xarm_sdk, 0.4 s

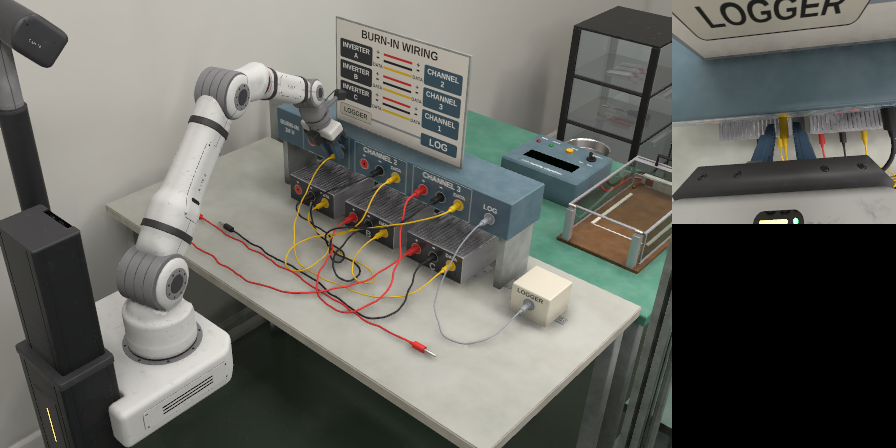R 766 174 199, 43 0 -90, -2 -100 -1, 24. Camera -623 -1156 1173, 61 59 -53, 69 -73 -1
arm.set_servo_cartesian([766.1, 174.3, 198.7, -179.6, -25.6, -1.4])
arm.set_gripper_position(187)

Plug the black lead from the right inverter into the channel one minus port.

arm.set_servo_cartesian([731.5, 186.3, 222.4, -179.6, -25.6, -1.2])
